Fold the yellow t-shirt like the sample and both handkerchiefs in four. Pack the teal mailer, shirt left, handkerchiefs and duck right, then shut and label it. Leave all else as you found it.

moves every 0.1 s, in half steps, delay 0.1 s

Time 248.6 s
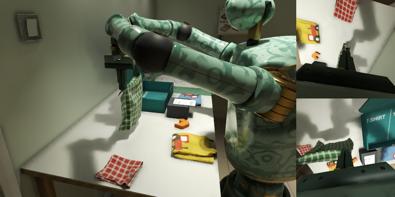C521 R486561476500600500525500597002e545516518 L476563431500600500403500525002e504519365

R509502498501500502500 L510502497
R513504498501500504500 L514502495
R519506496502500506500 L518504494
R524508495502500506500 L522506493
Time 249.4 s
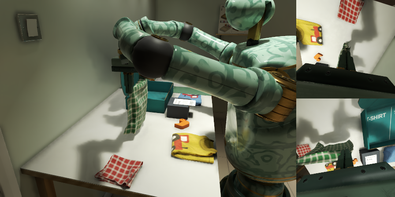C521 R494565474491600502525500597002e549516525 L484567429500600500403500525002e504521359

R530518493503498508500 L528516491498502501500
R530518493503500508500 L528516491
R530520493502500506500 L530518493500500500500
R530522493500500507500e506516518 L530522493
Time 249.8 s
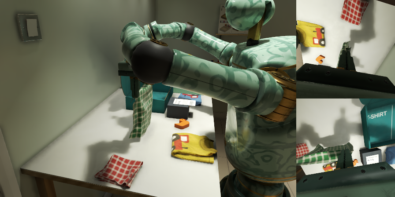C521 R500569473485599504525499597002e552517528 L489570427499600500403499525002e504524356

R530526493500500507500e506516518 L530526490
R528528494502500506500 L530528493
R530530493502500506500 L531528492
R530532493502500506500 L530530490
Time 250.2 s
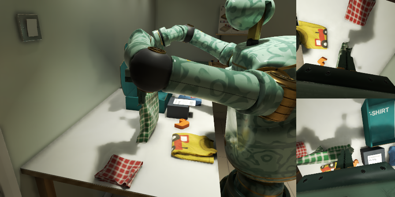C521 R505575471480598505525500597002e553519531 L496577425499600500403499525002e503528353

R530530493502500506500 L528530491
R530530493502500506500 L530530493
R530530493502500506500 L531530492
R530528493502500506500 L530528493
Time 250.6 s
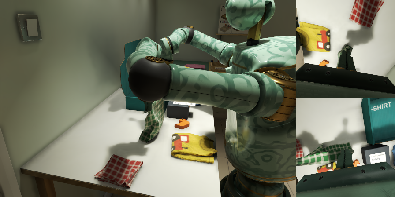C521 R512583470475597507525500597002e553521533 L502584423499600500403499525002e502532351

R530528493 L530528493
R530526493 L531526492
R530526493 L528526491
R531526492 L528526491
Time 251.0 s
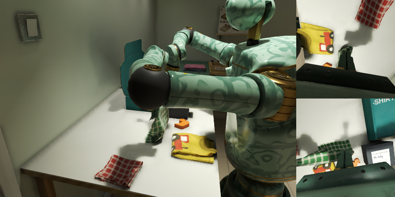C521 R517588468474596507525500597002e552523533 L508589422499600500403499525002e502536350

R530526493 L530526493
R530526493 L530526493
R528524494 L527524492
R525522494 L525522494
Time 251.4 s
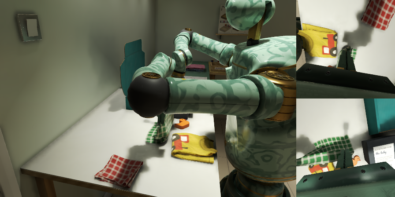C521 R524594467474596507525500597002e551524532 L514596420500600500403500525002e502540349

R521516494 L521516494
R518514497 L518512494
R512508499 L512508496
R507506500 L507506500
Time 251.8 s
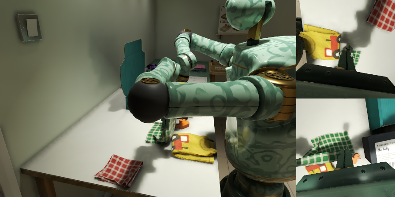C521 R527597466474596507525500597002e550526532 L517598420500600500403500525002e502542349

L503502500
L502500499
hold
R502498499
L500498500
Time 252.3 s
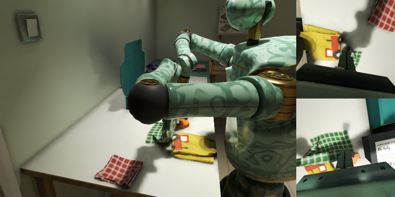C521 R527597466474596507525500597002e550526532 L517598420500600500403500525002e502542349

R500496500 L500496500
R497492500 L497492500
R493484500501500502500 L493484500
R490478503 L488478501
R485470504e506494505 L485472504
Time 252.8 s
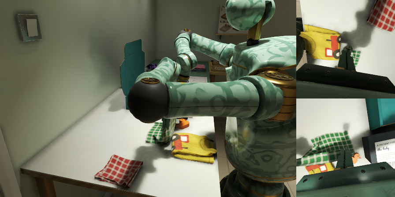C521 R526594466473596507525499597002e551524532 L516596420500600500403500525002e502540349

R481464504e508490504 L481466504
R475460504 L475460504
R472458503 L472458503
R470458503498500501500 L468458504
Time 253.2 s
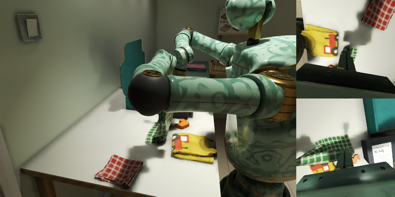C521 R521586467474596507525499597002e553521532 L511588421500600500403500525002e502535348

R466460505 L466460505
R465460506 L464460505
R462458506 L461460504
R459460506 L459460506
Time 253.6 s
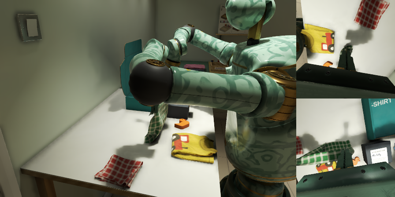C521 R514579468473596507525500597002e554518532 L504580422500600500403500525002e503530349

R456462505 L458462507
R455462506501500502500 L456464505
R455464506 L455466504
R455468506 L452470506
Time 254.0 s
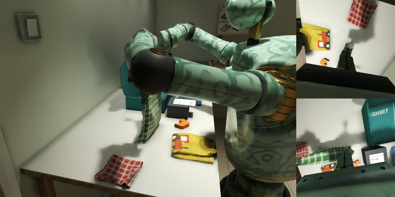C521 R505571469473596507525500597002e553516529 L494572423500600500403500525002e504525352

R453474508 L453474508
R453480508 L453480508
R453482508 L453484508
R452484509 L452486509
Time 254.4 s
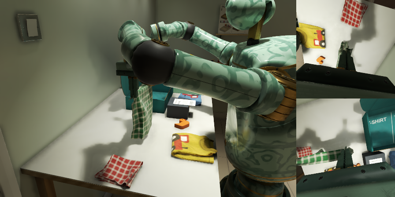C521 R495566471473596507525500597002e550516526 L484568424500600500403500525002e504522356

R452486509 L450486510
R449488509 L449488509
R449488509 L450490510
R452490509 L452494509
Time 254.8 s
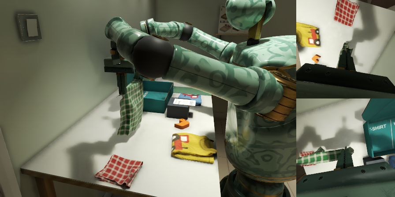C521 R484563473474596507525500597002e547517522 L473565426500600500403500525002e504520362

R456492508 L454494509
R463496508 L463496508
R472498506 L472498506
R482498503 L481498504
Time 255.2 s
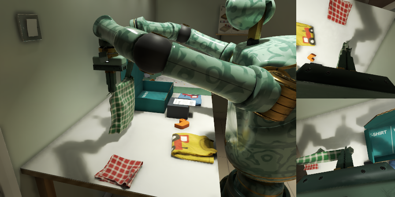C521 R475562475474596507525500597002e544519518 L465564428500600500403500525002e504520369

R490496500 L488498504
R496496501
hold
hold
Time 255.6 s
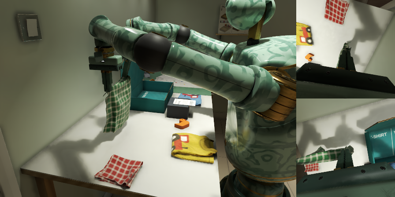C521 R472562475473596507525500597002e543519517 L462564429500600500403500525002e504520371

hold
hold
hold
hold
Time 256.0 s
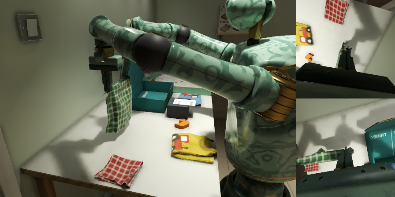C521 R473562475473596507525500597002e543519517 L462564429500600500403500525002e504520370

hold
hold
hold
hold
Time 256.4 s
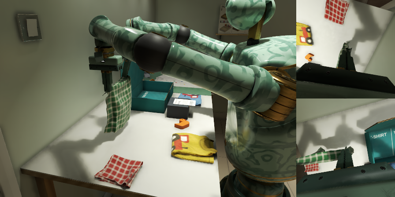C521 R473562475473596507525500597002e543519517 L462564429500600500403500525002e504520370

hold
hold
hold
hold
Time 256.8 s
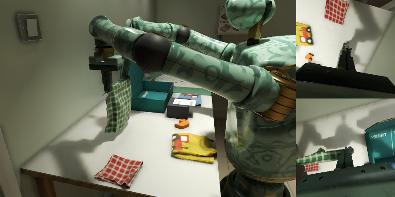C521 R473562475473596507525500597002e543519517 L462564429500600500403500525002e504520370

hold
hold
R502502499 L502502499500496500500
R502506499 L500504500500492500500
R500510500 L500508500500486500500
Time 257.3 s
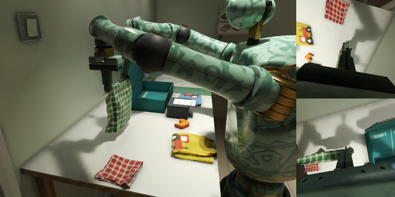C521 R473562475473596507525500597002e543519517 L462564429500600500403500523002e504520370

R498514501 L500512500500480500500
R498518501 L499516498500474500500
R500520500 L499518498500472500500
R500520500 L502518499502472499500
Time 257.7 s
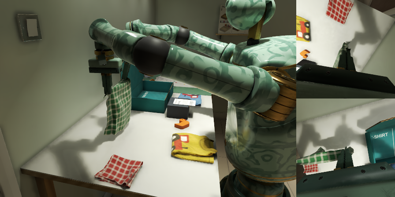C521 R472566475473596507525500597002e542522517 L462568429500600500400500505002e503523370

R498520501 L502518499502472499500
R500520500 L499518498500474500500
R500516500 L499516498500476500500
R501510502 L500510500500482500500
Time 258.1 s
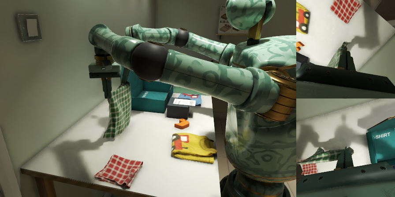C521 R472571475473596507525500597002e542524518 L461572429500600501401500486002e502526369

R501506502 L502504499500490500500
L502502499
hold
hold
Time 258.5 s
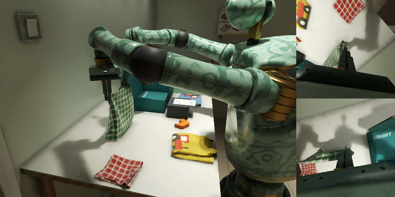C521 R471572475473596507525500597002e542524518 L461573429500600501402501482002e502527369

hold
hold
hold
hold
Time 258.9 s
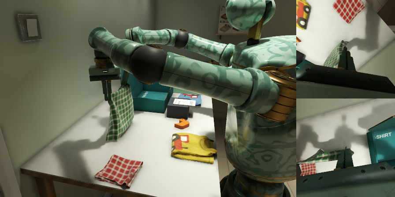C521 R471572475473596507525500597002e542524518 L461573429500600501402501482002e502527369

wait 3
R503500500 L503500500
R506502501 L507502500
R511504502 L513504500
R516506501 L516506501498502501500
R521508502 L521510502
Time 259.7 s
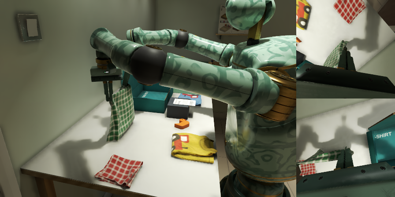C521 R473573475473596507525500597002e542525520 L463574429500600500402500483002e502527368

R526510501 L526512501498504501500
R528512501502498499500e509506518 L528514501500504500500
R530512500e510508520 L528512501499504498500
R530512500499500498500 L530512500499504498500
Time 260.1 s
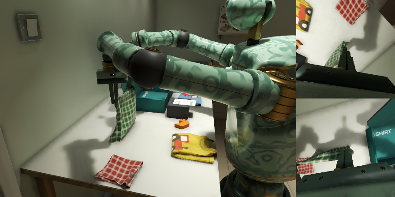C521 R479575476473596507524500597002e544526524 L469577429500600500401500485002e502529365

R530512500 L530512500500506500500
R530512500 L530512500500506500500
R530512500 L530512500500506500500
R528510501 L529510498500506500500
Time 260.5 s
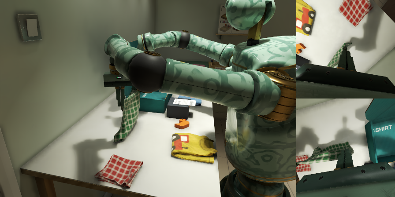C521 R485578476473596507525500597002e547526527 L475580429500600500401500490002e501530362

R527510500 L529510498
R524508499 L523508498500504500500
R520506500 L517506500
R513504500 L513502500499502498500
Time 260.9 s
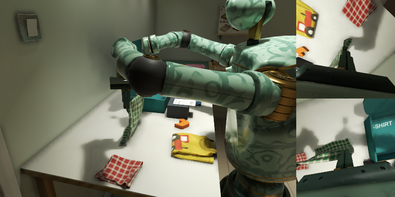C521 R490580476473596507525500597002e548526530 L480582429499600500400499493002e501531360

R507502500 L509500498
R504502499 L504500499
R503500500
hold
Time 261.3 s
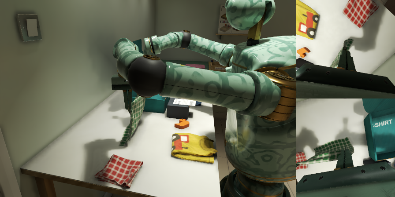C521 R490580476473596507525500597002e549526530 L480582429500600499400500493002e501532360

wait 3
R504500499 L503500498
R506502498 L506502498500502500500
R510506497502500499500 L510504497500504500500
R515510496500500497500 L515508496500504500500
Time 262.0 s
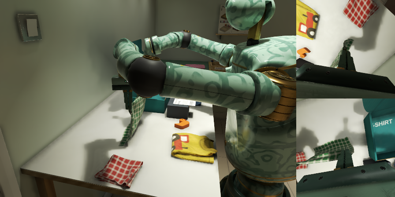C521 R491581475473596507525500597002e549526530 L481583429500600499400500494002e501532360

R521512494 L518512494500506500500
R524514495499500498500 L522514493502506499500
R527518492500500497500 L527516492502508499500
R528520491499500496500 L528518491500508500500
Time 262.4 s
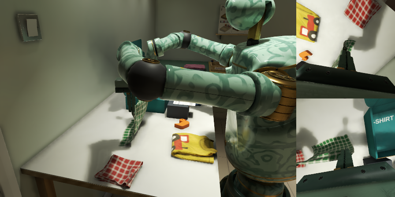C521 R496584474475597507525500597002e549527531 L486586428500600500400500499002e501534357

R531520492499500496500 L528520491500508500500
R531520492499500496500 L530520493500510500500
R530520493499500496500 L530518493500510500500
R528522494 L528520491500508500500
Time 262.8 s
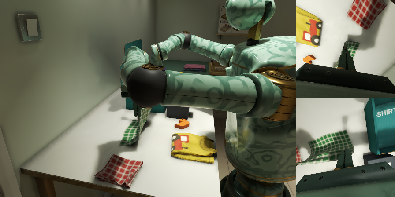C521 R501588472477597506525500597002e550528532 L491590426500600500400500505002e501537354

R528522494499500496500 L528520491500508500500
R527520492499500496500 L527520492500510500500
R528520491498500494500 L527520492500510500500
R530520493498500494500 L528522491500508500500
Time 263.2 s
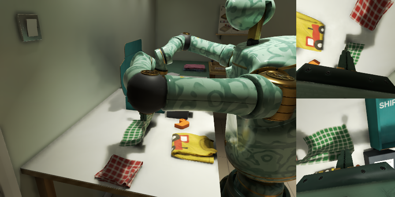C521 R507594471481598505525500597002e550530533 L497595425500600500401500512002e501539352

R528520494499500496500 L530522493500508500500
R525520494499500496500 L528522494500508500500
R524520492499500496500 L527520492500508500500
R522518493499500496500 L524518492502508499500
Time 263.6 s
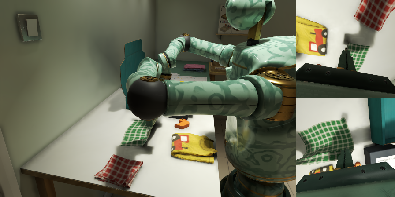C521 R513598469484599504525500597002e549532533 L503600423500600500402499518002e501542350

R519514496499500496500 L518514494502506499500
R515510496 L515512496499504498500
R510508497500500497500 L510508497
L508504497500502500500
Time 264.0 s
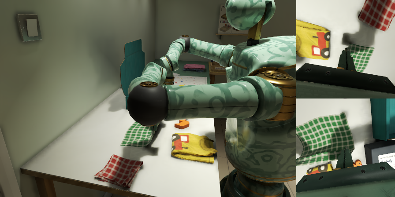C521 R516601468486599504525500597002e549533533 L506603422500600500402500521002e501544350

R503500500
hold
hold
hold
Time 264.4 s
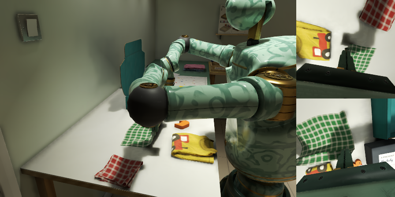C521 R516601468487599504525499597002e549533533 L506603422500600501402500522002e502544349

R497500500 L498500501
R496500501499500498500 L496500501498502501500
R490500503499500496500 L491500502
R482498503498500494500 L487500502
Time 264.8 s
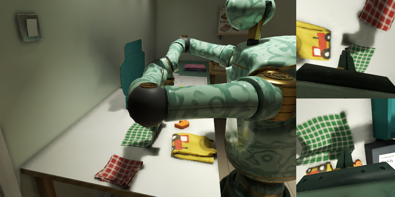C521 R515601469488599503525500597002e549533533 L505603422500600500403500522002e501544350

R475500504497500492500 L481500504500502500500
R469502506497500490500 L476502505500504500500
R466504508496500488500 L473504508
R463504508496500488500 L470506507500502503500
